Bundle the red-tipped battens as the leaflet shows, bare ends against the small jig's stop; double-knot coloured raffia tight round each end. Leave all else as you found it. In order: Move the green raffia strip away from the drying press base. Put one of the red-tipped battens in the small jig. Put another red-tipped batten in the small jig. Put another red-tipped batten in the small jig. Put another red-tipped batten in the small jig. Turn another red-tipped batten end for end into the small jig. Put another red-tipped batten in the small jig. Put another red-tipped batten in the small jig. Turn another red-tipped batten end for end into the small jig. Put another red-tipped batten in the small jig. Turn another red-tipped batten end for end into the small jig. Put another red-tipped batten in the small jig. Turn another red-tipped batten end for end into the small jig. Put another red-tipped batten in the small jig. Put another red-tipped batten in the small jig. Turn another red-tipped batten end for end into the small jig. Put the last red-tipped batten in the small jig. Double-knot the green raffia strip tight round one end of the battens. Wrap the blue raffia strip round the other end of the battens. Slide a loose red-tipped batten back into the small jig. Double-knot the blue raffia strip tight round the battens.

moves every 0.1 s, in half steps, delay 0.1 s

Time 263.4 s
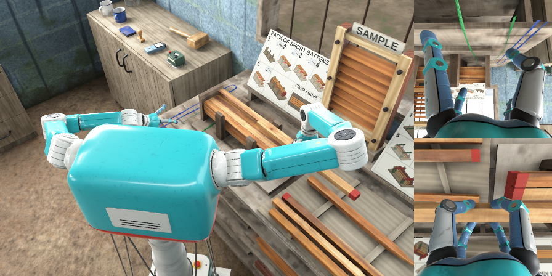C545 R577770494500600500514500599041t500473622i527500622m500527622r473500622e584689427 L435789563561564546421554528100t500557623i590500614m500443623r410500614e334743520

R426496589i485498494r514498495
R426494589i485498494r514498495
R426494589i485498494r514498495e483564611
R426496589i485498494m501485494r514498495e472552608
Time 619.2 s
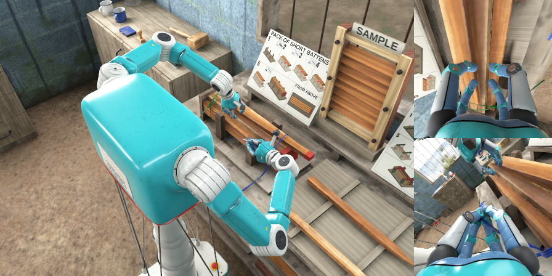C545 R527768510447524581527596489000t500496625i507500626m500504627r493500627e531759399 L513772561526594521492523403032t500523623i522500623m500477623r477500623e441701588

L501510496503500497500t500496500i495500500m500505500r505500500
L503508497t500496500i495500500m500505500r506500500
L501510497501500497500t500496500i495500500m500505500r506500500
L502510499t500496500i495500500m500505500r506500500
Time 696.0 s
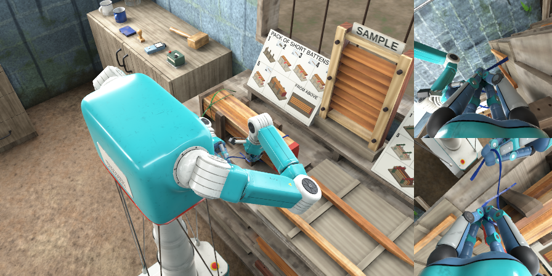C545 R527775497490598516572497569000t500496625i507500626m500504627r493500627e556732422 L502788504549513413465594494000t500503624i507500628m500495627r493500628e416748573

hold
hold
hold
hold
R503498497489500493500 L498494501504502486500
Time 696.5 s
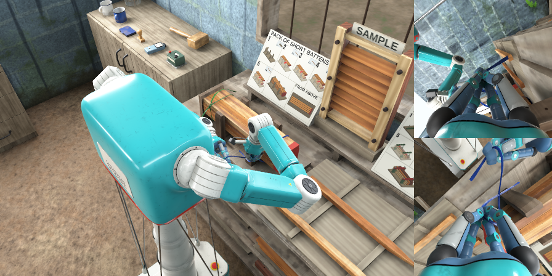C545 R527775497490598516572497569000t500496625i507500626m500504627r493500627e556732422 L501788504546509411473596496000t500503624i507500628m500495627r493500628e416749572

R505498496479500486500 L496490506508506472500
R504496499484500488500 L494490508510506467500
L494490506510506465500i468500481
L495490504510506465500
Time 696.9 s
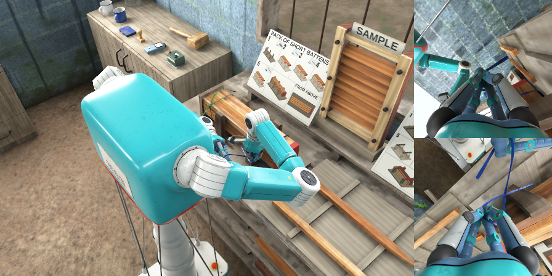C545 R528775497496600505572499570000t500496625i507500626m500504627r493500627e556730427 L500786506544505410493600502000t500503624i507500628m500495627r493500628e415750571

L496490506509506468500
L496490508509506468500
L496490508510504467500
L498490507510502465500
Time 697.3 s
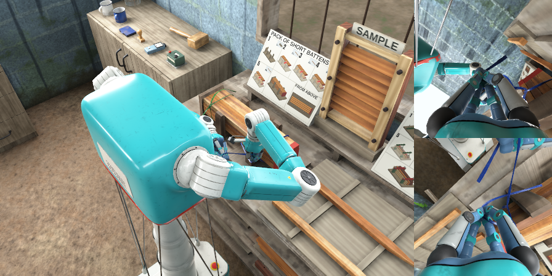C545 R528775497496600505572499570000t500496625i507500626m500504627r493500627e556730427 L500785507541500409515599507000t500503624i507500628m500495627r493500628e415752569

L498492507510500465500
L500492506510498467500
L501492508509496468500
L501494508508498466500
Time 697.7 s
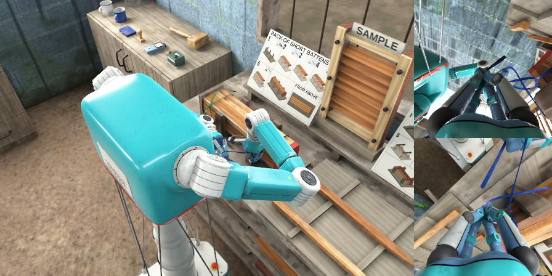C545 R528775497496600505572499570000t500496625i507500626m500504627r493500627e556730427 L500783509540496409542589515000t500503624i507500628m500495627r493500628e414754567

L501494508510498465500
L501492508510496467500
L498492507509496470500
L499494504504498480500
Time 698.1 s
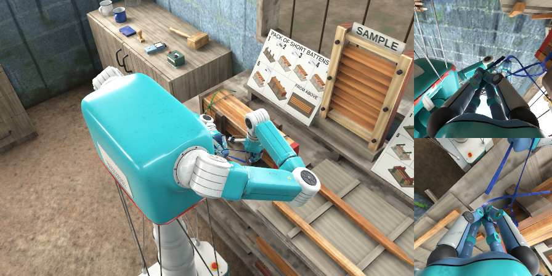C545 R528775497496600505572499570000t500496625i507500626m500504627r493500627e556730427 L500782511541492409563575522000t500503624i507500628m500496627r493500628e413756564

L498496501502500493500
hold
hold
R494498496505500503500 L503498503510494491500
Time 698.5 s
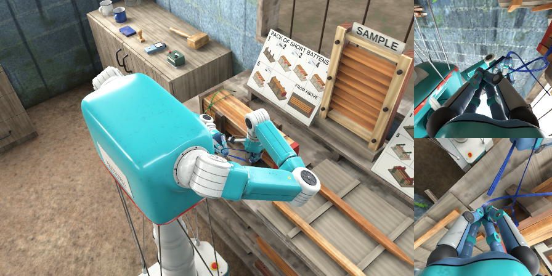C545 R528775497496600506572499570000t500496625i507500626m500504627r493500627e556730427 L500782511541491409567570523000t500503624i507500628m500496627r493500628e413756564

R491496492508500506500 L509498508519490479500
R494496494508500506500 L509496510524488476500
L509496508524488476500
R499498498500500500500 L511498507524488476500
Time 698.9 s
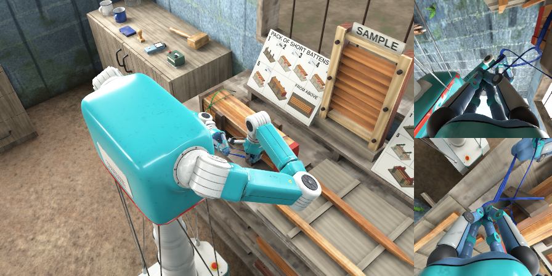C545 R527775496493599510572498569000t500496625i507500626m500504627r493500627e556731424 L502782513546497411574556537000t500503624i507500628m500496627r493500628e411756564

L514500504524490477500
L522502495522492484500
L528502489518494492500
R498496501 L529504484515494495500
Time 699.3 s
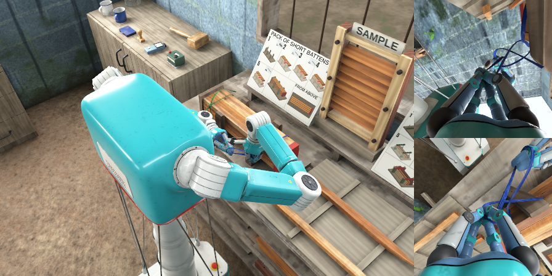C545 R527775496493599510572498569000t500496625i507500626m500504627r493500627e557731424 L506782514552504415578539549000t500503624i507500628m500495627r493500628e410756564

L527506485512496498500
L516502491508498499500
hold
hold
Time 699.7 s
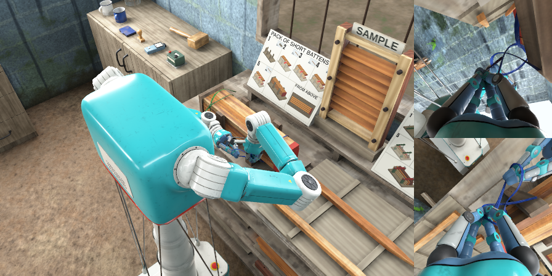C545 R527775496493599510572498569000t500496625i507500626m500504627r493500627e556731424 L511784511555510417577532555000t500503624i507500628m500495627r493500628e414756564

hold
R489498493511500509500 L508500491
R481496487521500514500 L514504485502502499500
R486496488516500510500 L519504481504504499500
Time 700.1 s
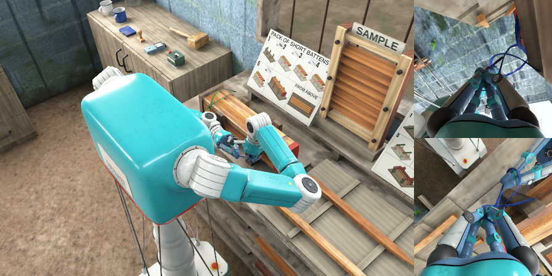C545 R525775495489598515572497569000t500496625i507500626m500504627r493500627e556732422 L512784510554510417577532555000t500503624i507500628m500495627r493500628e415756563

L518502484504504501500
L517502486504504501500
L517504486504504499500
L519504481504504499500
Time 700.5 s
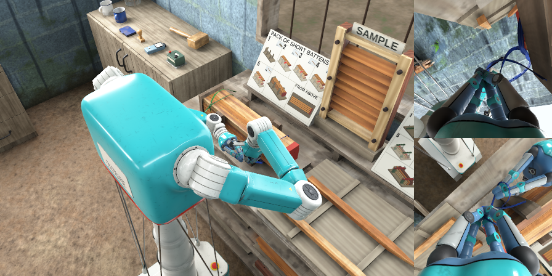C545 R524775495487597520572496569000t500496625i507500626m500504627r493500627e556734417 L516786507552513415579530553000t500503624i507500628m500495627r493500628e420756562

L517504482502504499500
L510500491502502499500
hold
hold
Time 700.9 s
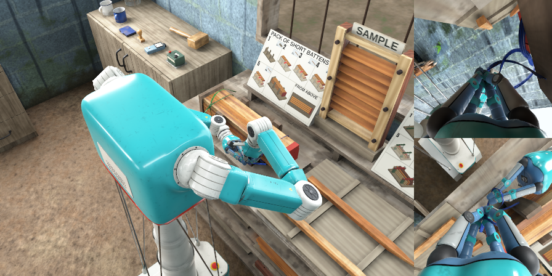C545 R524775495487597520572496569000t500496625i507500626m500504627r493500627e556734417 L519787504550514415580529552000t500503624i507500628m500495627r493500628e425756560

L497498499
Rm500473483r526500483
Rt500511492i483500488m500482489r518500488
Rt500496497i499500495m500500495r501500494
Rt500486499i510500498m500513496r489500497
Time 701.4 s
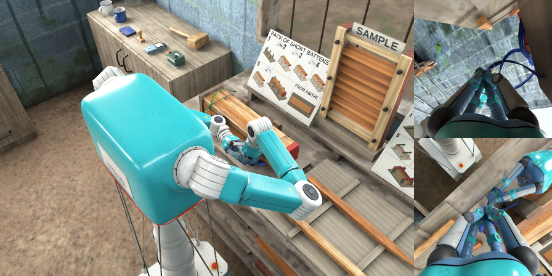C545 R524775495487597520572496569000t500496625i507500625m500505627r493500627e556734417 L519787504550514415580529552000t500503624i507500628m500495627r493500628e425756560

Rt500483500i510500498m500516496r487500497
Rt500484500i509500500m500515497r487500498
Rt500494500m500508500r493500500
Rt500500499r498500501
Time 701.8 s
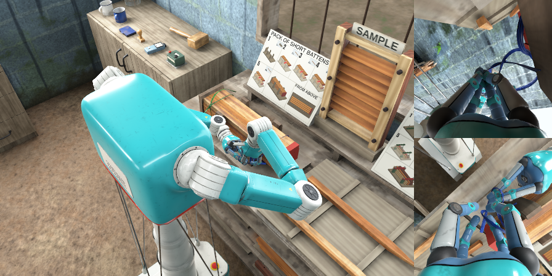C545 R524775495487597520572496569025t500479623i517500623m500518622r482500622e556734417 L519787504550514415580529552000t500503624i507500628m500495627r493500628e425756560

Rt500502500m500500501
Rt500502500
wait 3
R501484496t500497500i503500500m500503500r497500500
R502470493
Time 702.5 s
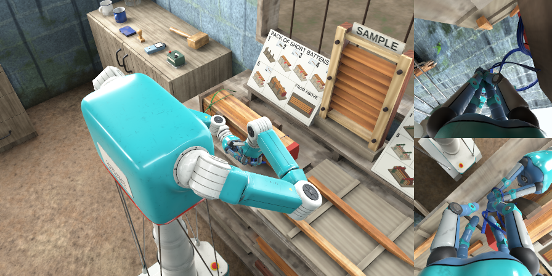C545 R524775495487597520572496569024t500481623i519500623m500519623r481500623e556734417 L519787504550514415580529552000t500503624i507500628m500495627r493500628e425756560

R505458490503500501500r498500500
R508454487505498503500
R513468481515492508500
R514488479525488511500
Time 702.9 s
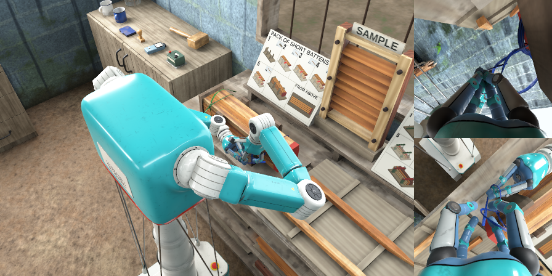C545 R526767493486597522572495569030t500478623i521500623m500522623r479500623e558731415 L519787504550514415580529552000t500503624i507500628m500495627r493500628e425756560

R515502476529488512500
R514508479531488513500
R515508481531488513500
R517508480530488514500
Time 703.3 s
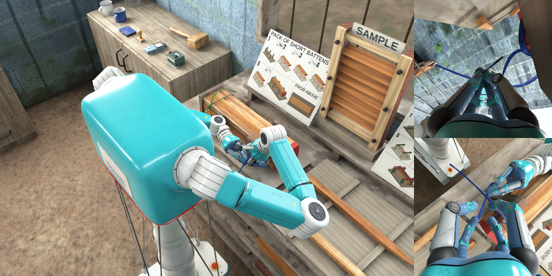C545 R529766489475588539566486574030t500478623i522500623m500522623r479500623e557732398 L519787504550514415580529552000t500503624i507500628m500495627r493500628e425756560

R517510480530488514500
R515510481531488513500
R515510482531486513500
R518512486531486511500
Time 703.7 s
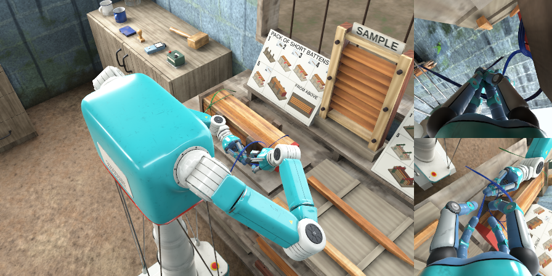C545 R532768485464577553562477575030t500478623i522500623m500522623r479500623e551734383 L519787504550514415580529552000t500503624i507500628m500495627r493500628e425756560

R521514493531486511500
R521518501530484509500
R523520505532484507500
R523522505532484507500
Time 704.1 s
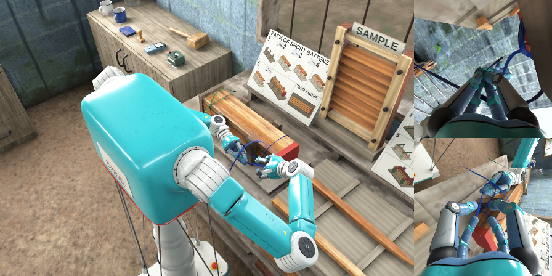C545 R536772483450557566555462574030t500478623i522500623m500522623r479500623e545739378 L519787504550514415580529552000t500503624i507500628m500495627r493500628e425756560

R523522505530484509500
R523522507530484509500
R524522509532486509500
R522524510532486509500
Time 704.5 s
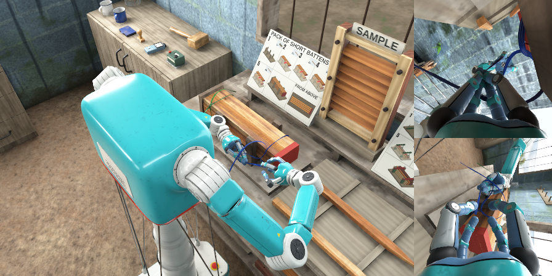C545 R541777485439537570550449570030t500478623i522500623m500522623r479500623e540747384 L519787504550514415580529552000t500503624i507500628m500495627r493500628e425756560

R523524507532486509500
R521520506528488508500
R512512505518494505500
hold
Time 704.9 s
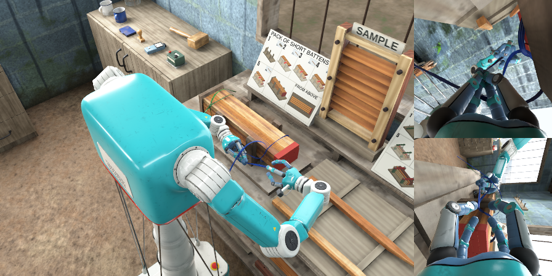C545 R546781486431518570547438562030t500478623i522500623m500522623r479500623e538753396 L519787504550514415580529552000t500503624i507500628m500495627r493500628e425756560

hold
hold
hold
R493480498479506494500
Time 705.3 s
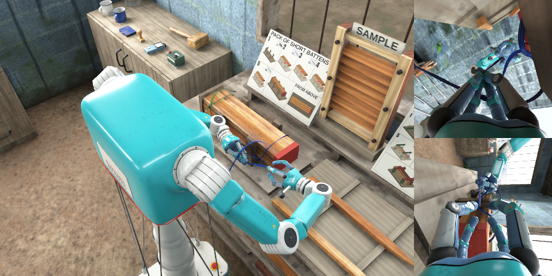C545 R547782487430514570547435560030t500478623i522500623m500522623r479500623e538753398 L519787504550514415580529552000t500503624i507500628m500495627r493500628e425756560

R486460494460514488500
R480452492453518486500e532450431
R479452494453518486500
R480454498453518486500
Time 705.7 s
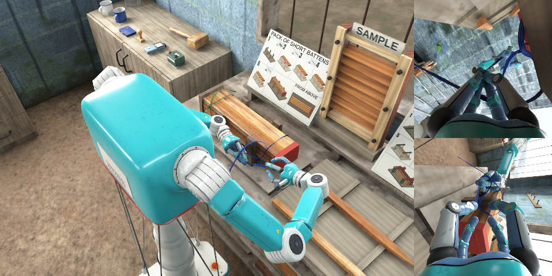C545 R545776486438535570548447570030t500478623i522500623m500522623r479500623e542747387 L519787504550514415580529552000t500503624i507500628m500495627r493500628e425756560

R478456503456518487500
R472464511455518485500
R467472521455518483500
R464476526457520482500
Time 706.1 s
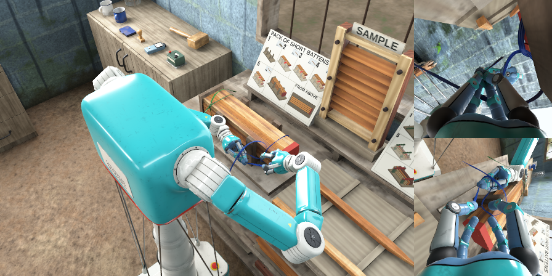C545 R540768487452564560554467578030t500478623i522500623m500522623r479500623e552733384 L519787504550514415580529552000t500503624i507500628m500495627r493500628e425756560

R465476528457520482500
R464476526457522482500
R464476526458524480500
R465476528458524480500
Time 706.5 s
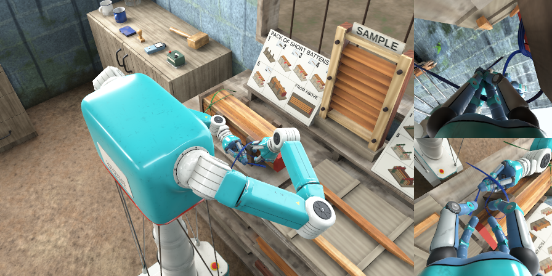C545 R533764493470586541562485577030t500478623i522500623m500522623r479500623e560726400 L519787504550514415580529552000t500503624i507500628m500495627r493500628e425756560

R467478527462522481500
R478486516477514486500
hold
R499496496
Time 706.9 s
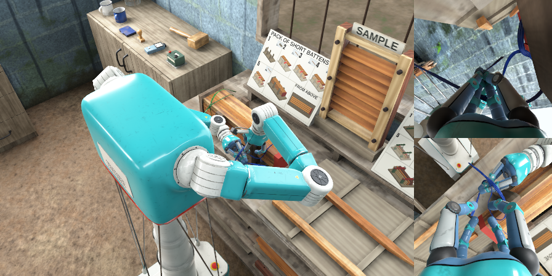C545 R528761498486597522571495570030t500478623i522500623m500522623r479500623e562720421 L519787504550514415580529552000t500503624i507500628m500495627r493500628e425756560

hold
hold
hold
hold
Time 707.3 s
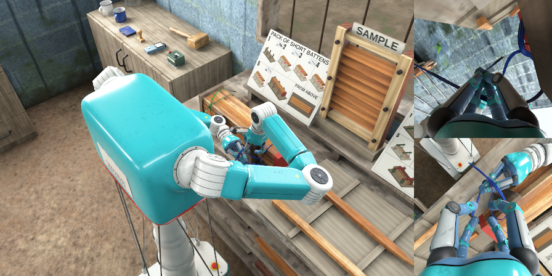C545 R527760497487597520572495569030t500478623i522500623m500522623r479500623e562720421 L519787504550514415580529552000t500503624i507500628m500495627r493500628e425756560

R499498498
hold
hold
hold
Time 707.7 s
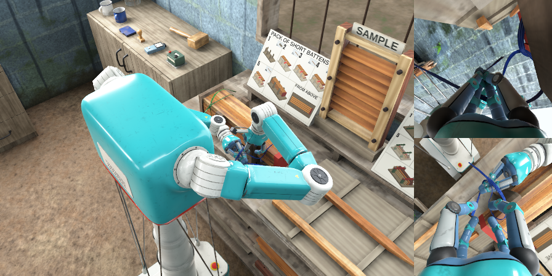C545 R527760497486597520572496569030t500478623i522500623m500522623r479500623e562720421 L519787504550514415580529552000t500503624i507500628m500495627r493500628e425756560

hold
hold
R496498508492514513500 L496506495495490510500
R496500514485528526500 L493514490492480520500
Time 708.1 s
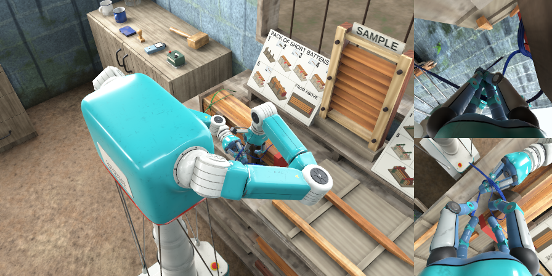C545 R527760497486597520572496569030t500478623i522500623m500522623r479500623e562720421 L519787504550514415580529552000t500503624i507500628m500495627r493500628e425756560

R495500516484534528500 L492518488490476522500
R493500517484534528500 L491516486490476522500
R493500517484534528500 L491516486490476522500
R495498518486534530500 L492516488490478522500
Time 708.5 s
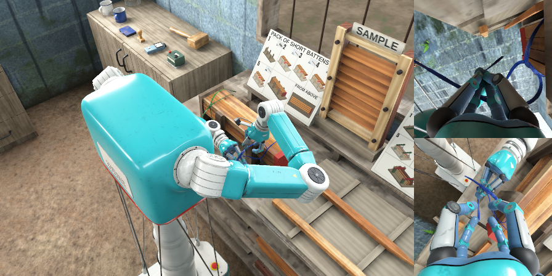C545 R526761501471595514585519550030t500478623i522500623m500522623r479500623e561723425 L518791502561517423565544561000t500503624i507500628m500496627r493500628e419758560

R495498518486532530500 L496508493494486513500
R495500516484532528500
R494502514484534528500
R494500514486532528500
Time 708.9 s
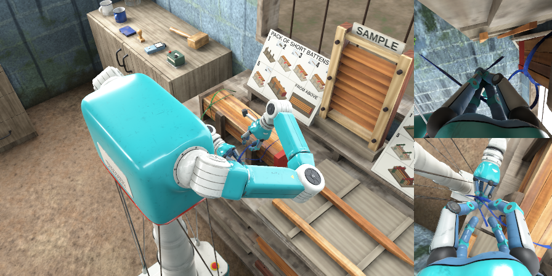C545 R525761505454588513587542524030t500478623i522500623m500522623r479500623e558726427 L517793500567520429553553566000t500503624i507500628m500495627r493500628e417758560

R497498509491520518500 L497498499
hold
hold
hold
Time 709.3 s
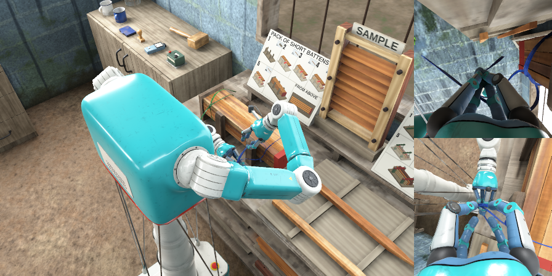C545 R524761507444582515583555508030t500478623i522500623m500522623r479500623e557729428 L517793500567520429553553566000t500503624i507500628m500495627r493500628e417758560

R496516495506492498500
R494532494511484496500
R492538494513482496500
R491538497511482496500
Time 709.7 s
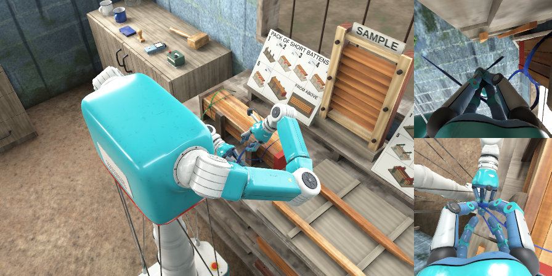C545 R524765506445582516583554515030t500478623i522500623m500522623r479500623e556731427 L517793500567520429553553566000t500503624i507500628m500495627r493500628e417758560

R492536502510486497500
R493534511508490498500
R495530518504494499500
R495524525
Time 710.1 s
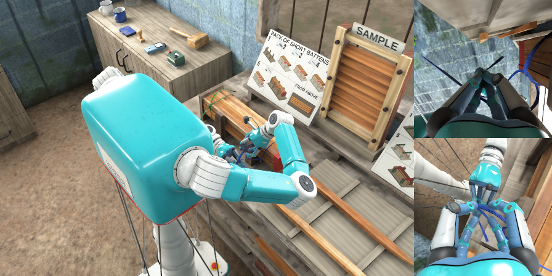C545 R522774507445582516582550527030t500478623i522500623m500522623r479500623e554734427 L517793500567520429553553566000t500503624i507500628m500495627r493500628e417758560

R497512518
hold
R499498498
hold
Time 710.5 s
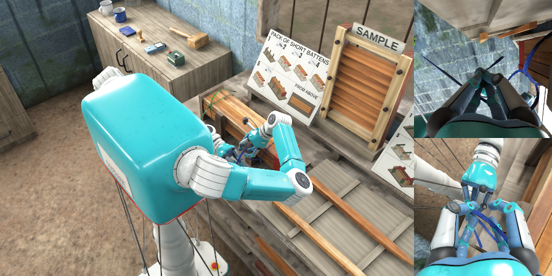C545 R522777511445582515582550529030t500478623i522500623m500522623r479500623e552735431 L517793500567520429554553566000t500503624i507500628m500495627r493500628e417758560

Rt500504500i495500500m500496500r505500500
Rt500505500m500495500
Ri494500500m500495500r506500500
Rt500505500i494500500m500495500r506500500
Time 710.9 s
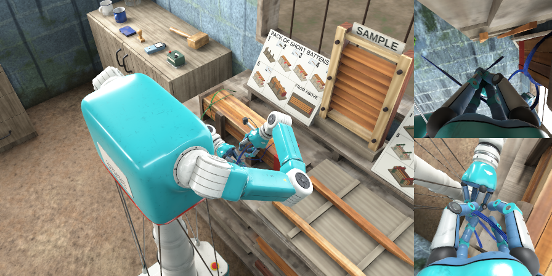C545 R522777511445582515582550529027t500480623i520500623m500521623r480500623e552735430 L517793500567520429554553566000t500503624i507500628m500495627r493500628e417758560

Rt500505500i494500500m500495500r506500500
Rt500505500i494500500m500495500r506500500
Rt500505500i494500500m500495500r506500500
Rt500505500i494500499m500495500r506500499
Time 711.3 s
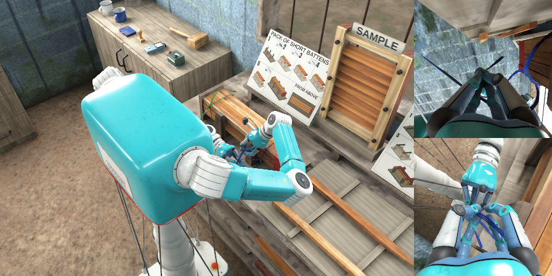C545 R522777511445582515582550529014t500487623i513500624m500514623r488500624e552735430 L517793500567520429554553566000t500503624i507500628m500495627r493500628e417758560

Rt500505500i494500499m500494500r506500499
Rt500505500i494500500m500494500r507500500
Rt500506499i494500500m500494499r507500500
Rt500507499i493500501m500493500r509500500
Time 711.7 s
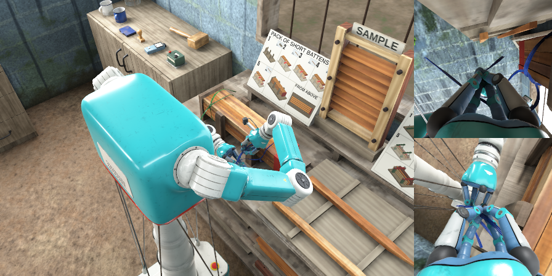C545 R522777511445582515582550528005t500491624i507500624m500509624r492500625e552735430 L517793500567520429554553566000t500503624i507500628m500495627r493500628e417758560

Rt500508499i491500500m500491501r510500499
Rt500509498m500490500
Rt500507496i491500496m500488496r510500496
Rt500514492i481500490m500479490r520500490
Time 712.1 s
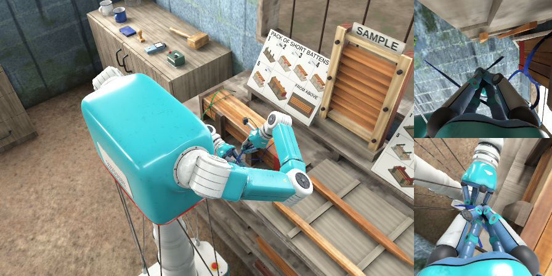C545 R522777511445582515582550528003t500492626i506500628m500508628r493500628e552735430 L517793500567520429554553566000t500503624i507500628m500495627r493500628e417758560

Rt500519488i473500484m500471484r528500484
Rt500520488i470500482m500469482r530500482
hold
hold
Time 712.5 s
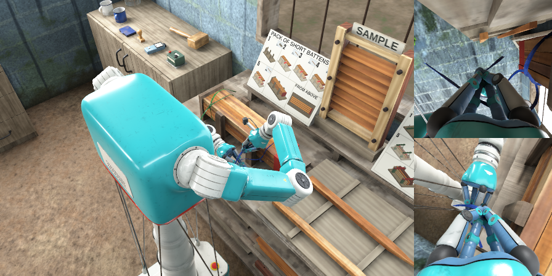C545 R522777511445582515582550528000t500494625i505500627m500506628r495500627e552735430 L517793500567520429554553566000t500503624i507500628m500495627r493500628e417758560

hold
hold
hold
hold
